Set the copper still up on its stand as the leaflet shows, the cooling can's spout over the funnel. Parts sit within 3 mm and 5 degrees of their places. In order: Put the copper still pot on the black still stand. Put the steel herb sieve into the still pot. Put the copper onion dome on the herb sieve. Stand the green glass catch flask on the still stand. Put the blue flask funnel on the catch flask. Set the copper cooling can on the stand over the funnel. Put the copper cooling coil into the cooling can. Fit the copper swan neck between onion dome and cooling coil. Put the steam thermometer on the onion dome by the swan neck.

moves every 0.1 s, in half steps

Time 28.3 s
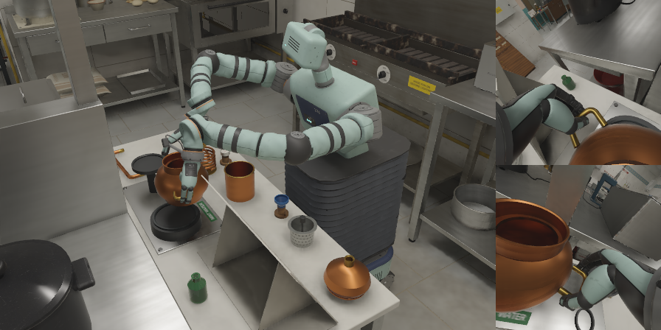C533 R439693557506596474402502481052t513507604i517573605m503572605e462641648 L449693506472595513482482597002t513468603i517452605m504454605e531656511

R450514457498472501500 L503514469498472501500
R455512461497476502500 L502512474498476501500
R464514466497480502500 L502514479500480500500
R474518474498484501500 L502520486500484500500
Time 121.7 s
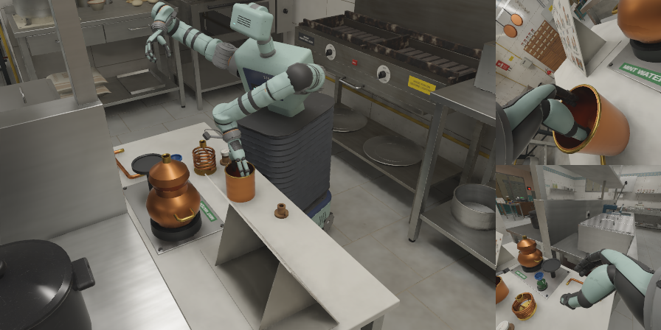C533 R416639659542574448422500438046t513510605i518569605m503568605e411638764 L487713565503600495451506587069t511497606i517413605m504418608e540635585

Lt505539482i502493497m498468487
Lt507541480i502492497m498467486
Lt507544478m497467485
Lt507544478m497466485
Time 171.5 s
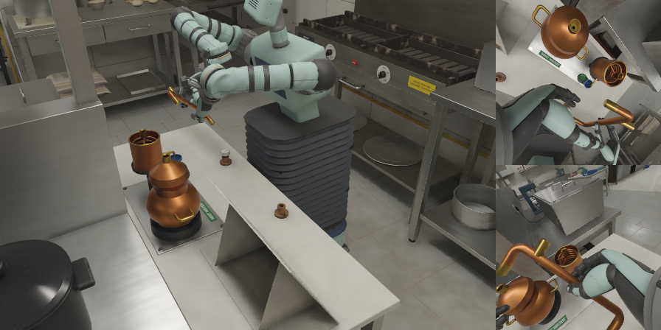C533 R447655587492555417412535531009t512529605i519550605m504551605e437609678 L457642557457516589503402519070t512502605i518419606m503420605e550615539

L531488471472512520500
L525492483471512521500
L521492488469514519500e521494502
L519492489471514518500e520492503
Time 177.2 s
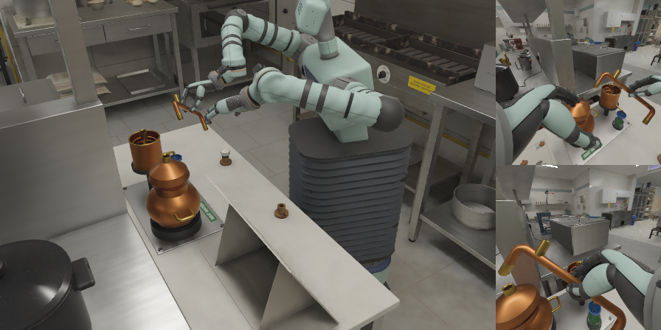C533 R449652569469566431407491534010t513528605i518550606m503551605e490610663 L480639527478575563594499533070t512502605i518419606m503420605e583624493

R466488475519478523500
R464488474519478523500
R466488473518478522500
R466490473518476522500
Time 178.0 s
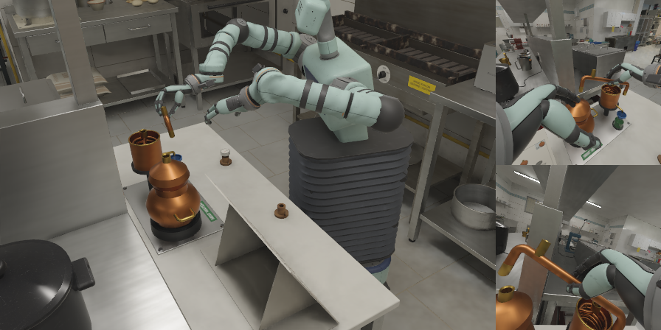C533 R434650556467574441410457497010t513528605i518550606m503551605e490616653 L480639527478575563594499533070t512502605i518419606m503420605e583624493

R470488475516478523500
R471490476514480520500
R475496481513482518500
R480502485510486515500
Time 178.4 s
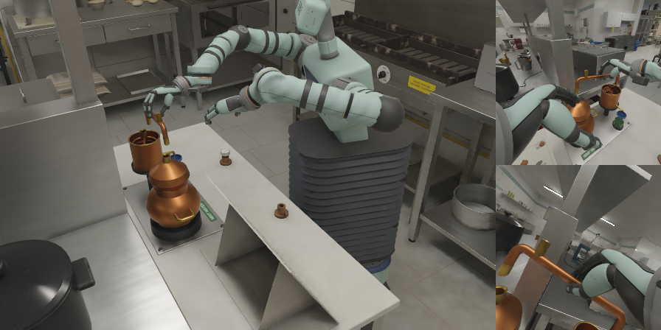C533 R425649550464576446421445474010t512528605i518550606m503551605e491620647 L480639527478575563594499533070t512502605i518419606m503420605e583624493

R489512491507492510500
R496520498503496505500
R500514503
R502504503
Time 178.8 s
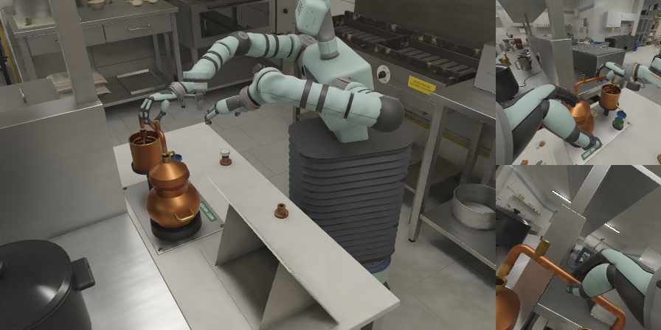C533 R423653548463577447425442469010t512528605i518550606m503551605e491624645 L480639527478575563594499533070t512502605i518419606m503420605e583624493

hold
hold
hold
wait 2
R505496507
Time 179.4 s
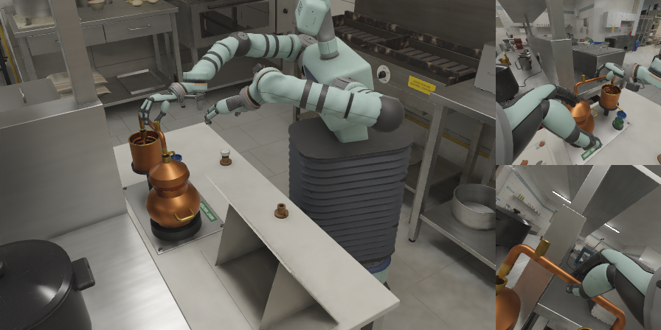C533 R423653548463576447424442469010t512528605i518550606m503551605e491625645 L480639527478574563594499533070t512502605i518419606m503420605e583624493

hold
hold
hold
R503498505
hold
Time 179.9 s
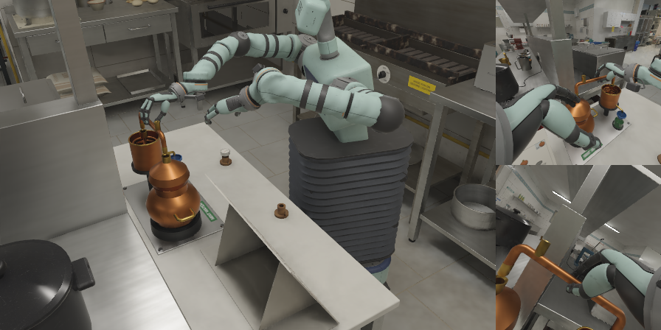C533 R423653548463576447425442469010t512528605i518550606m503551605e491624645 L480639527478574563594499533070t512502605i518419606m503420605e583624493

R503500505500498503500
R503500505
R503502505
R505504504
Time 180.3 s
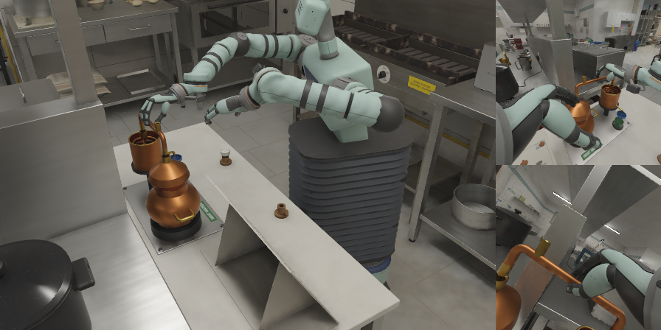C533 R423654548463576447425441468010t512528605i518550606m503551605e490625646 L480639527478574563594499533070t512502605i518419606m503420605e583624493

R505504504
R504504502
R502504503
R503502505
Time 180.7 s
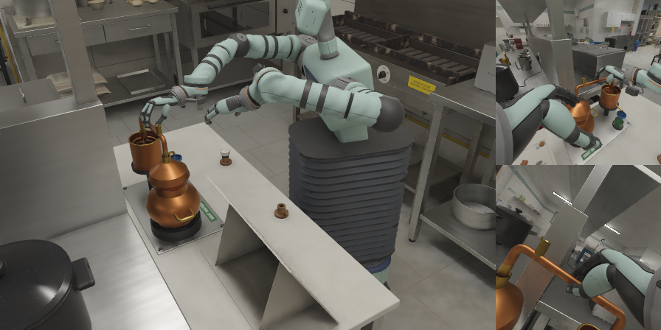C533 R423656548463576447425441468010t512528605i518550606m503551605e490626646 L480639527478574563594499533070t512502605i518419606m503420605e583624493

R503500505
hold
hold
hold
R505498504
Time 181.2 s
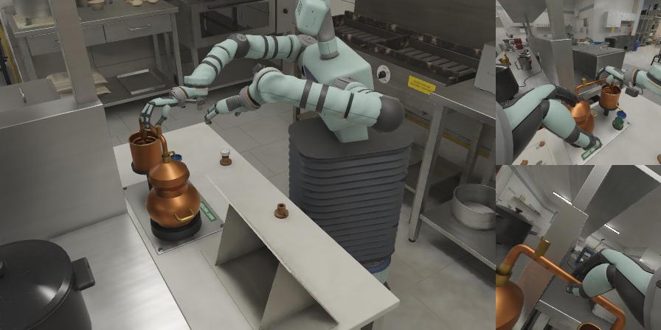C533 R423656548463576447425441468010t512528605i518550606m503551605e490627646 L480639527478574563594499533070t512502605i518419606m503420605e583624493

R505502504
R502504503
R502504503
R503504505500502500500
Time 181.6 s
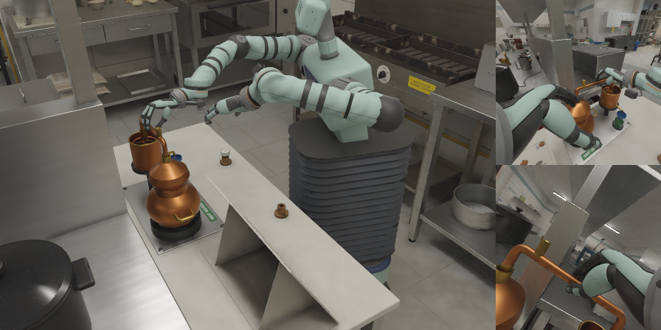C533 R423658548463576447425441468010t512528605i518550606m503551605e489628646 L480639527478574563594499533070t512502605i518419606m503420605e583624493

R505504504
hold
hold
R502496503
hold
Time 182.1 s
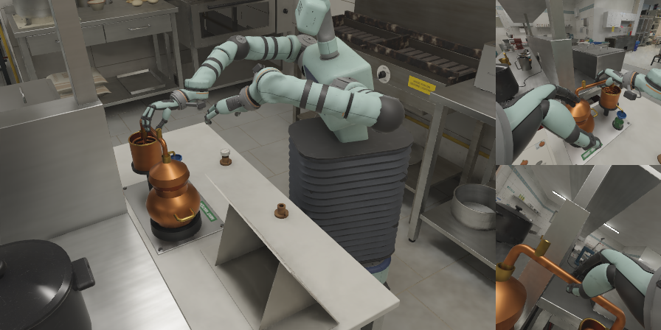C533 R423659548463576447425442469010t512528605i518550606m503551605e489628645 L480639527478574563594499533070t512502605i518419606m503420605e583624493

hold
Rt501506499i500495499m500499500
Rt501500500i500499500m500499500
Rt500499500i500501500m500501500
Rt500499500i500502500m500502500
Rt500499500i500503500m500503500
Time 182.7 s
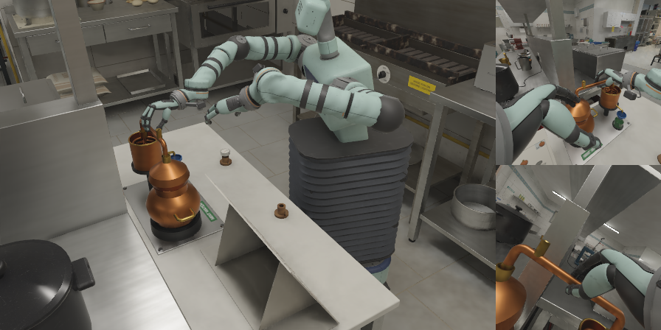C533 R423659548463576447425441469014t512526605i518552606m503552606e490628645 L480639527478574563594499533070t512502605i518419606m503420605e583624493

Rt500498500i500503500m500503500
Rt500492499i500508499m500508499
Rt500490499i500510499m500510499
Rm500507500
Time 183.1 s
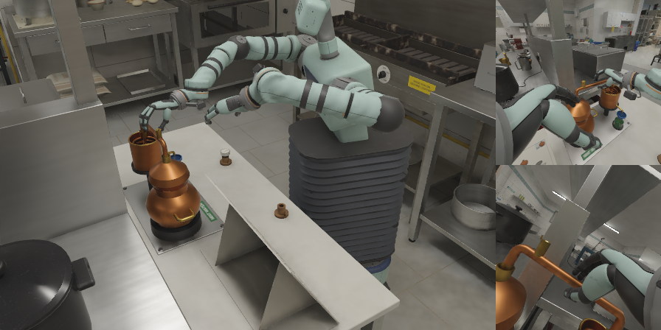C533 R423659548463576447425441469029t512518605i518560605m503561605e490628645 L480639527478574563594499533070t512502605i518419606m503420605e583624493

Rt500496500i500504500
hold
hold
R505490507 L502504513500498500500
R508476511 L502516530497494500500
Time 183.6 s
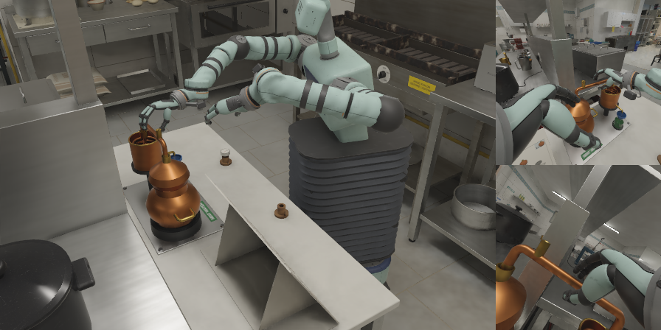C533 R423658548463576447425441469034t512516605i518562605m503562605e489628646 L480640528478574563594499534070t512502605i518419606m503420605e583624493

R513458518 L502530548495490496500
R516444526499500498500 L502542562495486496500
R519446545498502494500 L503550574495484496500
R524458569498504490500 L503556581494482495500
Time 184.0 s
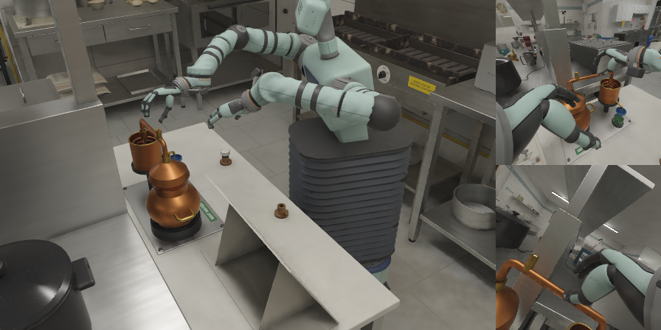C533 R426648554463576447424442470034t512516605i518562605m503562605e489619653 L480649540474577558590498543070t512502605i518419606m503420605e580623493

R528472588495504486500 L501558585491482494500
R529484600495506482500 L501558588492482496500
R528492603493506480500 L501560588494480495500
R530492601495506482500 L501560585494480495500e381478530
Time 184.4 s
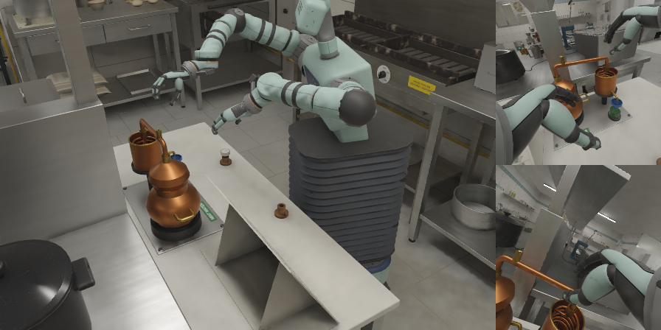C533 R432645574470577444417450476034t512516605i518562605m503562605e487610674 L480664558470582549583497555070t512502605i518419606m503420605e563619495

R528492603496506481500 L501560585492480496500e367476547
R528492603495506479500 L501558585492480496500
R530492601496508481500 L501558585494482495500
R531492603496508481500 L501560585494482495500
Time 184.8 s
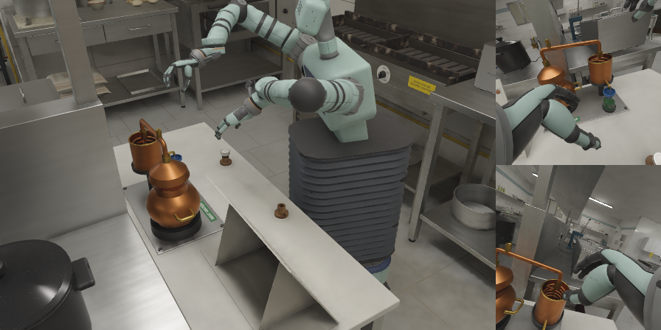C533 R439643596477579442409461483034t512516605i518562605m503562605e491606696 L479678576467585540574497567070t512502605i518419606m503420605e533616508

R530492601493506480500e537492591 L502562587492480496500
R528492603495506482500 L502562587492480496500
R528492603496506481500 L502560587494482495500e413508637
R530492601496506481500 L501558585494482495500e437494650
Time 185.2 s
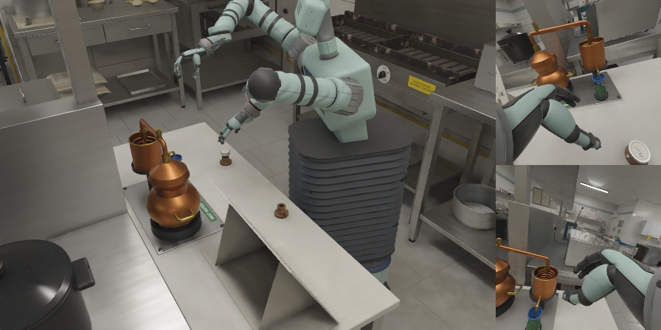C533 R445642618485578440404473489034t512516605i518562605m503562605e501605716 L479692595465588531563498578070t512502605i518419606m503420605e509618537

R531492600493506480500 L502554577492484496500e457500640
R531492600493508480500 L504550568494486495500e470524614
R529492597496508481500 L502540555497488495500
R527494594496506481500 L502528540498492497500
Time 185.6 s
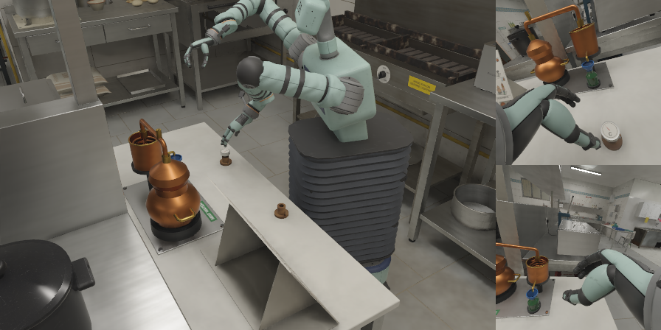C533 R452641641492577436401486496034t512516605i518562605m503562605e515610734 L479704610465591522553500585070t512502605i518419606m503420605e501621563

R527492586496506483500 L503516525499496498500
R524492579497504485500 L502506510500498500500
R522492565498504487500
R516494550498504490500 L503498498
